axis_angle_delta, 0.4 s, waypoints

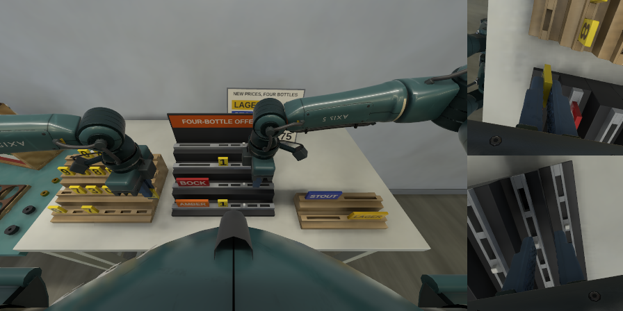R 379 -64 132, 0 2 -100, -100 0 0, 22. L 337 228 138, 0 1 -100, 100 0 0, 7. Base. Head 0 48. Camera 108 0 532, 67 0 -74, 0 -100 0

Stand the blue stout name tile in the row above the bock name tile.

right position: -1.5 -15.3 -0.7; rotation: -0.91 0.41 0.08 0.3
left position: 0.6 -14.8 0.5; rotation: -0.94 -0.28 0.22 0.3; gripper: 0.0
